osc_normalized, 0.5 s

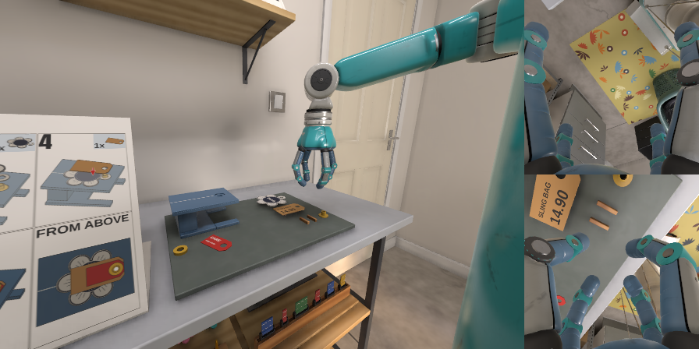R 351 -457 948, 0 1 -100, -84 54 0, 48, tips 0 -35 123, 26 0 124, 0 26 124, -26 0 124. L 335 278 1127, 0 -1 -100, 0 -100 1, 126, tips 0 73 123, 73 0 123, 0 -73 123, -73 0 123. Base. Head -46 13. Camera 142 -67 1060, 68 -70 -22, -71 -70 0

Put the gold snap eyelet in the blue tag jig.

[0.007, -0.376, -0.317, -0.002, 0.000, 0.425, 0.58, 0.000, 0.065, -0.011, -0.047, 0.000, -0.016, 0.000, -0.048, -0.016, 0.048, 0.000, -0.016, 0.000, 0.000, 0.000, 0.000, 0.000, 0.000, -1.00, 0.000, 0.000, 0.000, 0.000, 0.000, 0.000, 0.000, 0.000, 0.000, 0.000, 0.000, 0.000, 0.000, 0.000, 0.000, 0.000, 0.000]
